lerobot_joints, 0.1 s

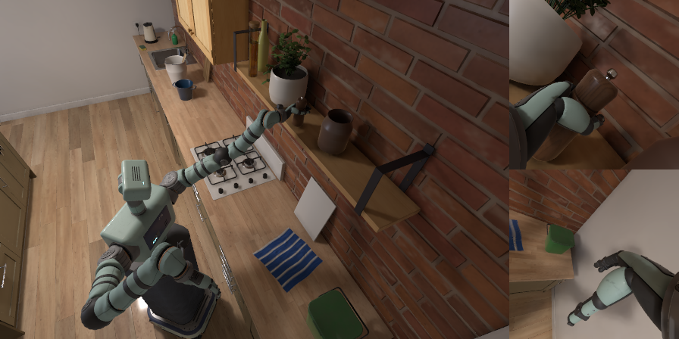R joints 121 73 -72 87 135 -116 81, 457 -239 645, 0 0 -100, 100 0 0, 81, tips 13 -10 103, 18 89 104, 3 90 105. L joints 110 50 7 25 145 61 -97, 597 578 859, 99 10 0, 10 -99 0, 6, tips 14 -33 101, 17 -57 104, 4 -47 100. Torso joints 452. Camera 697 -514 1590, -21 65 -73, 94 34 3
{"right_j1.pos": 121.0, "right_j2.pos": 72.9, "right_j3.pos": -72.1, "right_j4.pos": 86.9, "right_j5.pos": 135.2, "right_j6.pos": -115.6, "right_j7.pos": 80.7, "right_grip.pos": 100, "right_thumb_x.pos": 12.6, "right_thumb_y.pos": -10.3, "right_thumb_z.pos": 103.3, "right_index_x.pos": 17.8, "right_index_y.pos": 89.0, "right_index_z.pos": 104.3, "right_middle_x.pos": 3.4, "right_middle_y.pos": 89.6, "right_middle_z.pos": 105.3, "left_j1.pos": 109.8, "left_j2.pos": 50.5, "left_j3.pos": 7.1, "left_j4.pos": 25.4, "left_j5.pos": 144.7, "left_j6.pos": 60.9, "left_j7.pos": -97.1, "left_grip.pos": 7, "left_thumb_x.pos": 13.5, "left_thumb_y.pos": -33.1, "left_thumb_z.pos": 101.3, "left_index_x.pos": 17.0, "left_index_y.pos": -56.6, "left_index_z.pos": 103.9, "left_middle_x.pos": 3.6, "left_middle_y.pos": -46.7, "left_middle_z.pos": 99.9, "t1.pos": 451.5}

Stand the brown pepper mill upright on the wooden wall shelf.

{"right_j1.pos": 121.0, "right_j2.pos": 72.9, "right_j3.pos": -72.1, "right_j4.pos": 86.9, "right_j5.pos": 135.2, "right_j6.pos": -115.6, "right_j7.pos": 80.7, "right_grip.pos": 100, "right_thumb_x.pos": 12.6, "right_thumb_y.pos": -10.3, "right_thumb_z.pos": 103.3, "right_index_x.pos": 17.8, "right_index_y.pos": 89.0, "right_index_z.pos": 104.3, "right_middle_x.pos": 3.4, "right_middle_y.pos": 89.6, "right_middle_z.pos": 105.3, "left_j1.pos": 113.6, "left_j2.pos": 50.7, "left_j3.pos": 6.6, "left_j4.pos": 17.2, "left_j5.pos": 143.6, "left_j6.pos": 55.1, "left_j7.pos": -93.6, "left_grip.pos": 0, "left_thumb_x.pos": 15.4, "left_thumb_y.pos": -46.0, "left_thumb_z.pos": 96.8, "left_index_x.pos": 17.5, "left_index_y.pos": -50.5, "left_index_z.pos": 103.0, "left_middle_x.pos": 3.6, "left_middle_y.pos": -46.3, "left_middle_z.pos": 100.1, "t1.pos": 451.6}
